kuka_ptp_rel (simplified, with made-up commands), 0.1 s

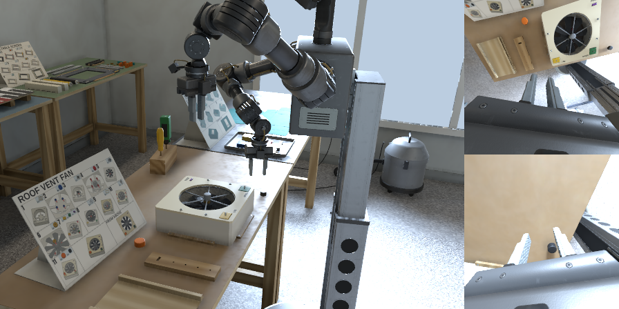R joints 72 16 -128 132 -68 -41 97, 253 -180 69, 0 0 -100, -96 -28 0, 46. L joints 142 46 -122 129 -75 31 -50, 404 316 453, 0 0 -100, -61 -79 0, 20. Torso joints 927. Base. Camera 114 1628 878, 13 -92 -38, -99 -15 3

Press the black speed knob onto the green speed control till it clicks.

R: PTP_REL {A1 -1.09, A2 -3.83, A3 0.15, A4 -1.25, A5 -1.30, A6 0.39, A7 2.41}
L: PTP_REL {A1 -0.03, A2 -0.10, A3 0.04, A4 -0.01, A5 0.03, A6 0.01, A7 0.09}
